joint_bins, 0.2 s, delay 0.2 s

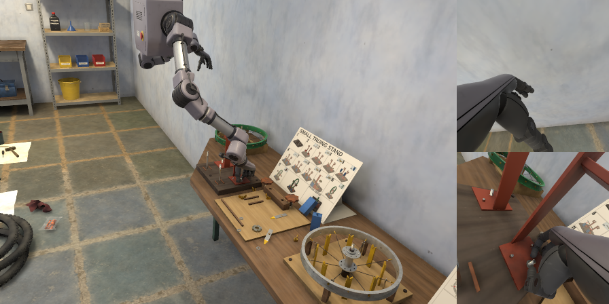R joints -21 45 68 99 -39 -81, 243 -540 36, -2 -1 -100, 87 50 -2, 9, tips 15 29 108, 22 62 109, 5 44 67, -11 41 60, -27 39 55. L joints -5 38 126 17 -86 41, 440 419 362, 0 0 -100, -93 -38 0, 96, tips 15 12 123, 26 -105 124, 5 -106 125, -16 -106 122, -40 -102 103. Torso joints 678. Base. Camera -505 -1798 871, 42 80 -42, 90 -44 6

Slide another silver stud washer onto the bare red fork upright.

126 130 131 128 129 130 28 128 128 128 128 128 129 128 128 129 128 128 129 128 128 129 128 128 128 128 128 128 255 128 128 128 128 128 128 128 128 128 128 128 128 128 128 128 128 128 128 128
